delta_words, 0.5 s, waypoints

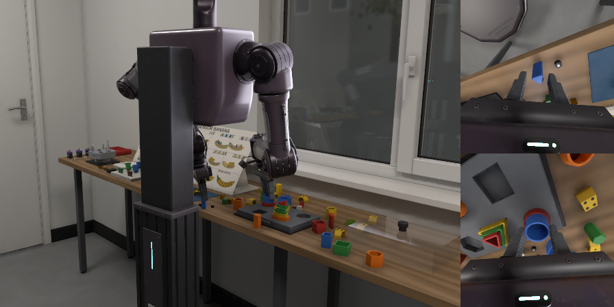R 153 488 1698, 16 99 7, -40 0 91, 42. L -98 504 1717, 17 99 4, -27 0 96, 36. Base. Camera 556, 0 19 98, 100 -1 0

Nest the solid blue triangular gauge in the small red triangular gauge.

R left 1 down 14 tipaway 0 open 15 L right 0 tipaway 0 close 36
